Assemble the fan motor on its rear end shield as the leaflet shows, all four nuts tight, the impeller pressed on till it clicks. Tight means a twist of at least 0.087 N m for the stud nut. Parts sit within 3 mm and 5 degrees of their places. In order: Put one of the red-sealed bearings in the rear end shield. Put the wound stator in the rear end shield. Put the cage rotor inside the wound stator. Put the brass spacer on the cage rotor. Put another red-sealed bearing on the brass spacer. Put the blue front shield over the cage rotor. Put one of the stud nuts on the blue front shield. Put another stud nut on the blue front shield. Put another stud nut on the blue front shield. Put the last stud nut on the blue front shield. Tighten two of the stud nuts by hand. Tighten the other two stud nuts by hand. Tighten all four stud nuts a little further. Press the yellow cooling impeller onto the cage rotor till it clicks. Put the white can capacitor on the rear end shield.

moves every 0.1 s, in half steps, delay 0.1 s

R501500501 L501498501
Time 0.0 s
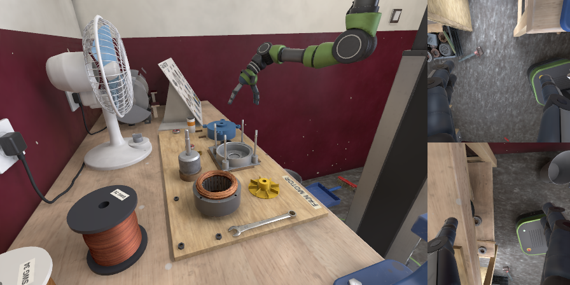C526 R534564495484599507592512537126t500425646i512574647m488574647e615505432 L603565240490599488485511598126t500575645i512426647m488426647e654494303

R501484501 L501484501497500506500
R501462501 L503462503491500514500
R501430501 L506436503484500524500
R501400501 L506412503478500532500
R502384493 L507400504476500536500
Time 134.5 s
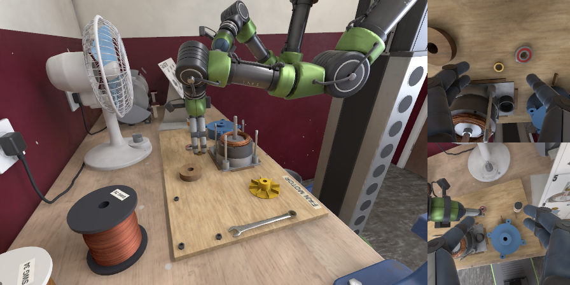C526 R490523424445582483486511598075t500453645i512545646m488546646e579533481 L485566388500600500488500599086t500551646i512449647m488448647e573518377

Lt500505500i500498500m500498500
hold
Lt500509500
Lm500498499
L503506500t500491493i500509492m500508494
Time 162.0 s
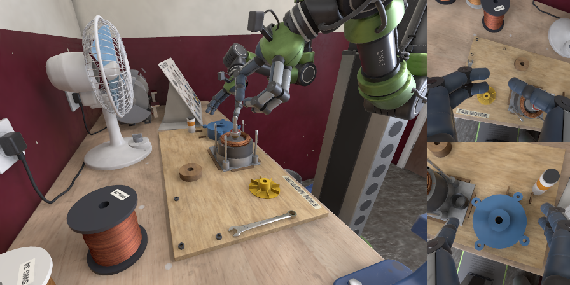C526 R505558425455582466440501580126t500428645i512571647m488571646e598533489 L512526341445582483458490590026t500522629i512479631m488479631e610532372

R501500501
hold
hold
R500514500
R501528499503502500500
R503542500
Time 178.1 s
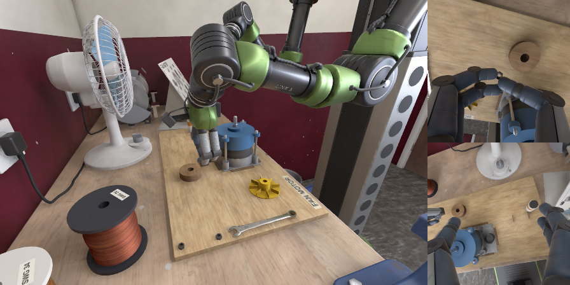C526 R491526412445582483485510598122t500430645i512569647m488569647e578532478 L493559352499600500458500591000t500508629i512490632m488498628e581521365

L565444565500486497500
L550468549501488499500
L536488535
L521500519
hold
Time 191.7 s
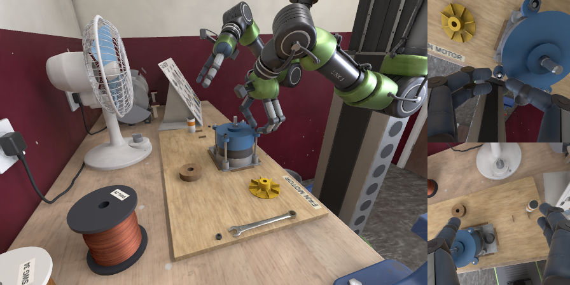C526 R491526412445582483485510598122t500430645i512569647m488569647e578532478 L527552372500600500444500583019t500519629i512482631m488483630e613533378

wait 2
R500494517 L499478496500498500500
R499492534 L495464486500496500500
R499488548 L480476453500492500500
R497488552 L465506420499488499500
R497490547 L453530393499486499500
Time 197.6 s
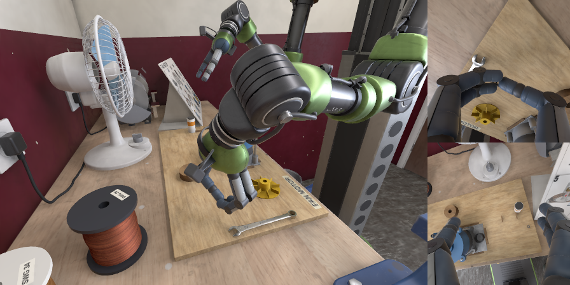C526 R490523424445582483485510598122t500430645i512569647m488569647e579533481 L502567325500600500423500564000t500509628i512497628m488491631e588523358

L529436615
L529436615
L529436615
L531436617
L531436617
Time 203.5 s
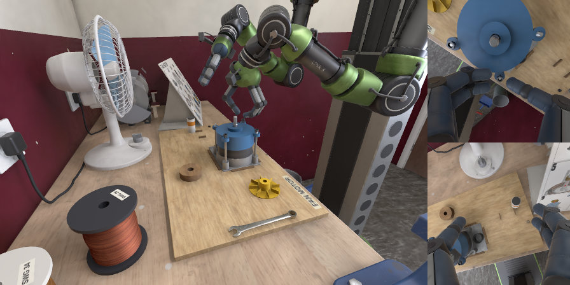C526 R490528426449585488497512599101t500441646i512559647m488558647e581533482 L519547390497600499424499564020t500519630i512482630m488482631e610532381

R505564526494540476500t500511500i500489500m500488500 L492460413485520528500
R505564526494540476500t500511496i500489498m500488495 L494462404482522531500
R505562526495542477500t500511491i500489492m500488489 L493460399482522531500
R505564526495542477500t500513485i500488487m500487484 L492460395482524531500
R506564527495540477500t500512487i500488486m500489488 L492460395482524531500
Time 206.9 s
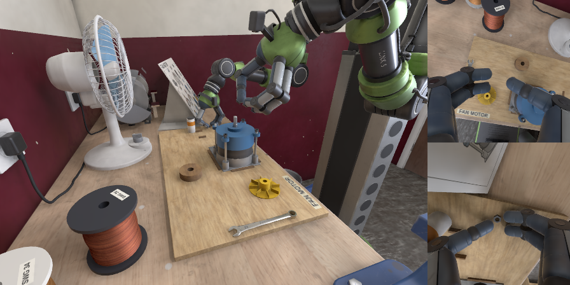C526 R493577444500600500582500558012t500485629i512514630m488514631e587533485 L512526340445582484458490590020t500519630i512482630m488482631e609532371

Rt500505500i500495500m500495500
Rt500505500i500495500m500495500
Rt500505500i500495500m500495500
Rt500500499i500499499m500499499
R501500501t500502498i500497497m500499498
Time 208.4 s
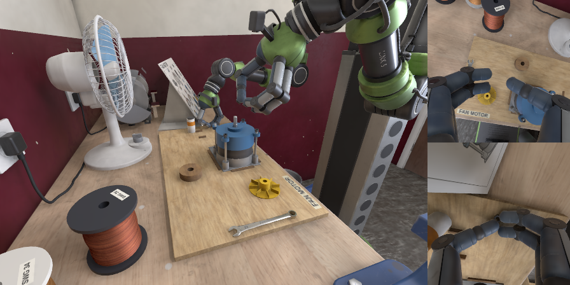C526 R493577444501600500582500558000t500492628i512510631m488506629e587533485 L512526340445582484458490590020t500519630i512482630m488482631e609532371

R505448476500486500500
R507448452500476500500
R510454430500466500500
R511454415500460500500
R514454407500458500500
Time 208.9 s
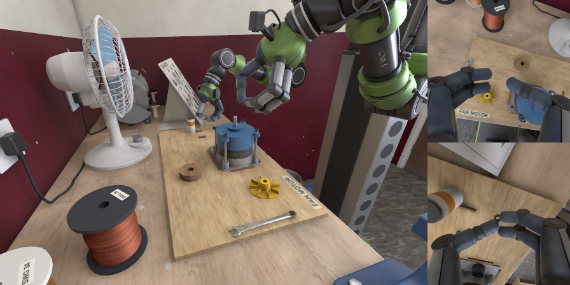C526 R494568437500600500574499568000t500492628i512510631m488506629e584533483 L513526340445582484458490590020t500519630i512482630m488482631e609532371

R514454401499456501500
R514454399499456501500
R516452397499456499500
R516452397499456499500
R516452397499456499500
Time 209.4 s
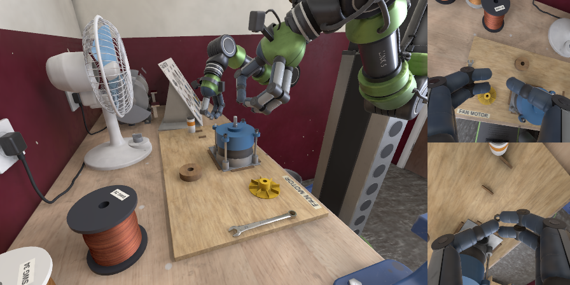C526 R497559416500600501548500588000t500492628i512510631m488506629e574531476 L512526340445582484458490590020t500519630i512482630m488482631e609532371

R515454400500454500500
R514456404499456501500
R512464414497458500500
R510474427499462499500
R509490445499470499500
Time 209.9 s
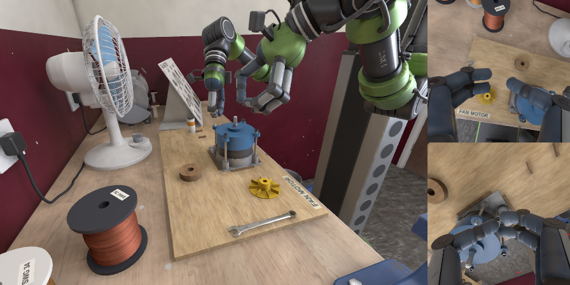C526 R499549394499600501517499599000t500492628i512510631m488506629e563527464 L512526340445582484458490590020t500519630i512482630m488482631e610532371

R508502465500480500500
R503506483
hold
hold
R503500503497500500500
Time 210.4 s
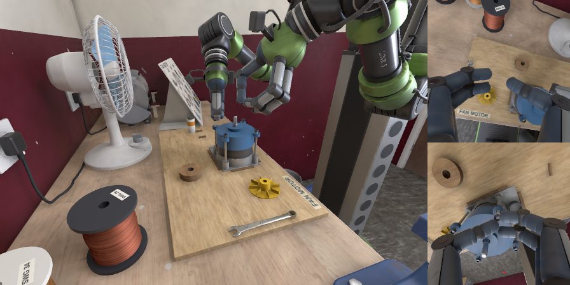C526 R500549386500600501503499600000t500492628i512510631m488506629e560524459 L513526340445582484458490590020t500519629i512482630m488482631e610532371

hold
hold
R501498501500500500500
R500500503
R500504503
R498506504
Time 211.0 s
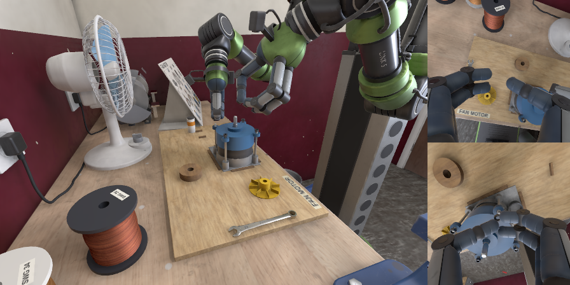C526 R501549386500600500502500600000t500492628i512510631m488506629e560525459 L513526340445582484458490590020t500519630i512482630m488482631e610532371

R500508506
R501510504
R500510503
R501510501
R501510501
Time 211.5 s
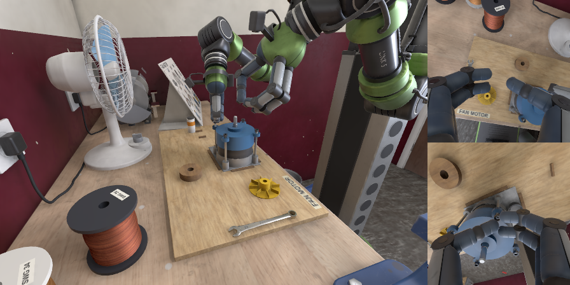C526 R500551387500600500502500600000t500492628i512510631m488506629e561525460 L513526340445582484458490590020t500519629i512482630m488482631e610532371

R501508501
R501498501
Rt500503499i500495498m500499500
hold
hold
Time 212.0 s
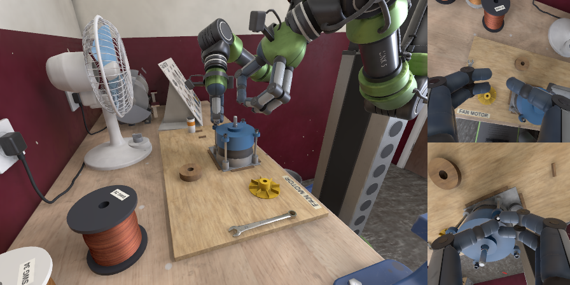C526 R500552387500600500502500600000t500492628i512510631m488506629e561525460 L513526340445582484458490590020t500519630i512482630m488482631e610532371

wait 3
Rt500501499i500498499
Rt500499500i500501500
Rt500498500i500502500m500502500
Rt500497500i500504500m500504500
Rt500491501i500509500m500511501
Rt500491501i500507500m500511502
hold
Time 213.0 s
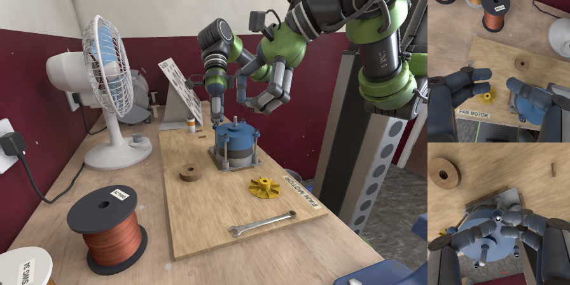C526 R500552387500600500502500600010t500486629i512515631m488511629e561525460 L513526340445582484458490590020t500519630i512482630m488482631e610532371

Rm500505501
hold
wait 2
R503496503 L501496501
R503486503e497486497 L501484501e499486499
R503468503e497468497 L501468501e499468499
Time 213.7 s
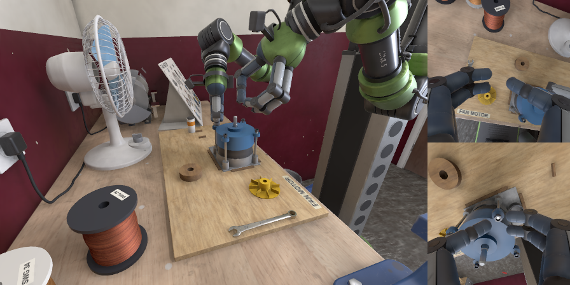C526 R500552387500600500502500600020t500481630i512518631m488518631e561525460 L512526340445582484458490590020t500519630i512482630m488482631e610532371

R501452501e497452497 L503452503e499454499
R501446501500500500500e497446497 L503446503e499448499
R501450501e499448499 L503450503e500448500
R501464501e499460499 L501464501e500460500
hold
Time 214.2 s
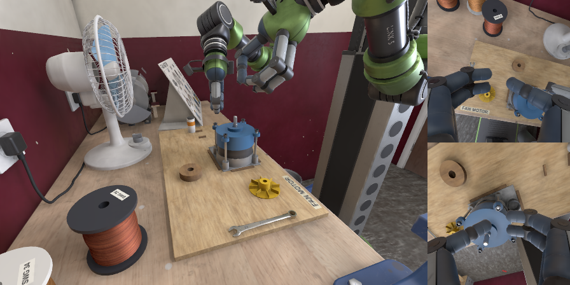C526 R500542387500600500502500600020t500481630i512518631m488518631e561516460 L513516340445582484458490590020t500519630i512482630m488482631e609523371

hold
hold
R501488504500492500500i500499500 L507510516507488496500t500498500i500502500m500502499
R501482504499484499500t500503499i500497499m500498499 L512522530512476492500t500498499i500501500
R501488504497472500500t500501500i500499500m500499500 L517534541517466489500t500498500i500501500
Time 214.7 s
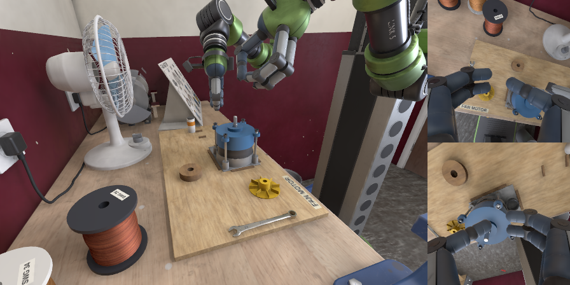C526 R500540387500600500500500600019t500481630i512518631m488518631e561513460 L513516341447583484455488589019t500518629i512483630m488482631e610520372

R501502504497462500500t500502499i500498499m500498499 L520538544519462488500t500497499i500501500m500502499
R501512504497456500500t500500501m500499500 L519542546520460486500t500500501i500500501m500500501
R500516503497452497500 L519542546520460486500i500501500m500501500
R500516503497452497500 L519544546522460485500
R500516503497452497500 L520542544520460486500
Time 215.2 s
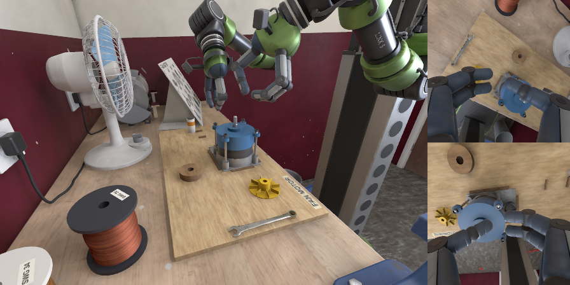C526 R500541387501600498471502596016t500483630i512516630m488516630e558512459 L517525350461590483431483570016t500517630i512484631m488484631e618522378

R501516504496452498500t500500499 L520542544520460486500
R501516504496454498500 L520542544520460486500
R501514504496454498500 L520542544520462486500
R500516503499456499500 L520542544520462486500
R500522503499466499500 L519542543520460486500
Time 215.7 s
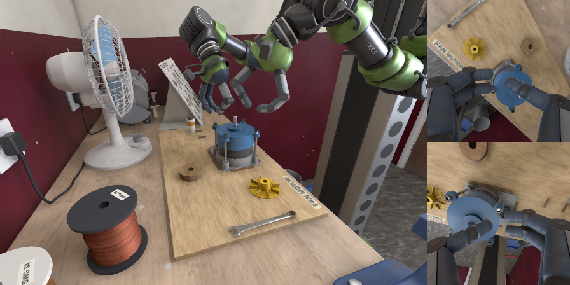C526 R500545388503600496439505579016t500483629i512516630m488516630e554510457 L521535359475596488412482543016t500517630i512484630m488484630e624522381

R500524503499478499500 L519542543520460486500
R503518503 L519542543522460485500
L519542543522462488500
R503502503500498500500 L515540533516470491500
L511536520509482495500
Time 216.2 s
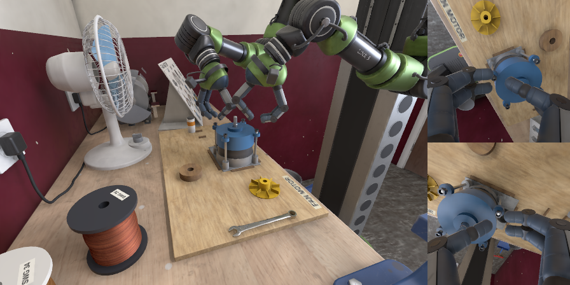C526 R500549388504600496430506571016t500483629i512516630m488516630e552509456 L525544368487599498402488513016t500517630i512484630m488484630e629522382

L507526510504492496500
hold
hold
hold
hold
R501504501t500502499i500499499m500499499 L503508503t500497499i500501500m500501500
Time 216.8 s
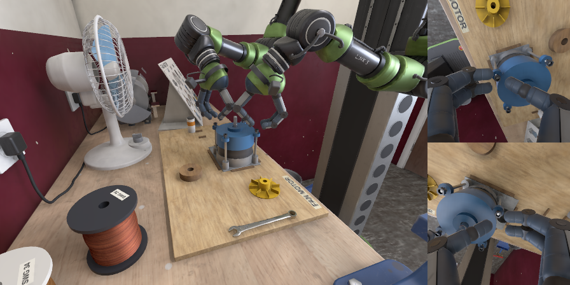C526 R500549388504600496429506570016t500483629i512516630m488516630e552509456 L526549370490599501401490507016t500517630i512484630m488484630e630522382

R501510501500500503500t500509495i500493497m500493497 L504516502t500492495i500505498m500505498
R501516501t500504498i500497499m500497499 L504520502t500496498i500502499m500502499
R501516501t500509495i500492497m500492497 L501516501t500492495i500506497m500507497
Rt500498503i500501502m500501502 L501510501t500502502i500499501m500500501
R501504501t500505498i500496499m500495499 Lt500493497i500506498m500506498
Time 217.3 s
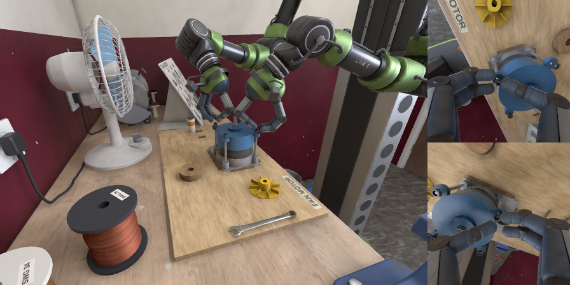C526 R500552388503600497429505570003t500490625i512510628m488510628e552509456 L526552370490599501401490507004t500510626i512488628m488489629e631522382

Rt500498504i500501502m500501502 Lt500502503i500501502m500500502
Rt500505498i500495499m500495499 Lt500495497i500505498m500505498
Rt500497503i500502502m500502502 Lt500490494i500507497m500509496
Rt500504499i500496499m500496499 Lt500487491i500510494m500511494
R501500501500504500500t500510493i500491495m500491495 L501498501500502500500t500481485i500513492m500517490
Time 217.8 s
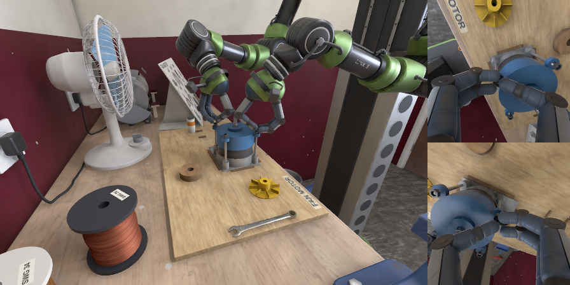C526 R500552388503600496429505570000t500492627i512508629m488509629e552509456 L526552370490599501401490507000t500509627i512494627m488490629e632522383

R503500500500514500500t500518485i500484490m500484489 L501498501500512500500t500481484m500518489
R504500499500552500500t500517485i500484490m500484490 L501500501500550500500t500480483i500508495m500520488
R506498497500592500500t500514490i500487493 L499500501500592500500i500507496
R506498497499624501500t500512492m500488494 L497500503501624501500
R506498494499638501500t500512492m500488494 L496500504501640501500i500507496
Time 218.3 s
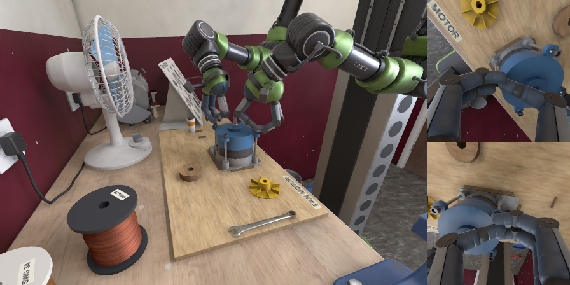C526 R500552387502600497458504591000t500500622i512501626m488501625e556511459 L525552370492600504409491540000t500508627i512501624m488490630e629522382

R504498493497644503500t500513491i500488493m500487493 L497500506501646501500
R503496492497634503500t500513490i500487492 L497500506503638503500t500483488i500505497m500517491
R503496494497556503500t500509494i500492495m500492495 L500500503503560503500t500493496i500502499m500507497
R503498500497462503500t500498501i500501500m500502500 L504500499501466501500t500501500i500499500m500500501
R501498507499392501500t500489506i500509504m500509504 L507500496500392500500m500499500
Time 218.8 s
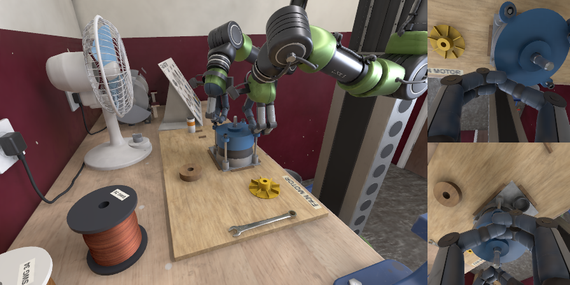C526 R500552386499600496535504594000t500501623i512500627m488500627e568517464 L525552371496599510465490593000t500508627i512501625m488490630e611521377

R500498508499364501500t500488506i500510503m500510503 L509500497500362500500
R498498507499356499500i500508503m500508503 L510498499501356501500t500499500i500498500m500499500
R497500506499360499500t500498503i500501502m500500501 L510498499500360503500t500503503i500496506m500501501
R497500503499394499500t500503499i500496499m500495498 L504498499500396506500m500504501
R501500501500444497500t500512492i500488493m500488493 L501498499500446506500t500502502
